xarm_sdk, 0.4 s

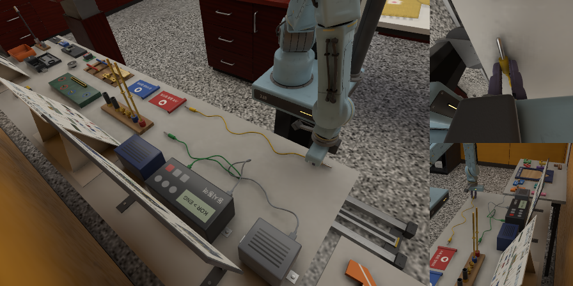R 341 253 776, 0 0 -100, 100 7 0, 13. Base. Camera 868 370 1402, -46 -50 -74, -65 76 -11
arm.set_servo_cartesian([341.1, 252.5, 775.5, -179.8, 0.0, 93.9])
arm.set_gripper_position(149)
base.move(0.0, 0.0, 0.0)

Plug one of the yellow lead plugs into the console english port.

arm.set_servo_cartesian([341.5, 252.2, 781.0, -179.8, 0.0, 93.6])
arm.set_gripper_position(0)
base.move(0.0, -0.2, 0.0)
